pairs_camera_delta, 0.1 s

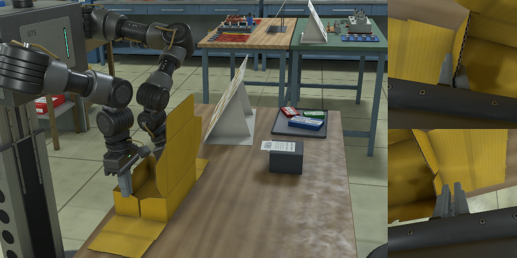R -183 170 1239, 9 93 36, -33 37 -87, 8. L -45 148 1502, 43 88 20, -33 36 -87, 2. Base. Camera 726, -3 -93 -37

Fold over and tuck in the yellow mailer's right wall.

R: position x=+1 y=+23 z=-52 rotation rx=+0.0 ry=-0.1 rz=+0.3 grip=+1 | L: position x=+0 y=+3 z=+1 rotation rx=-0.3 ry=+0.7 rz=-1.2 grip=-2
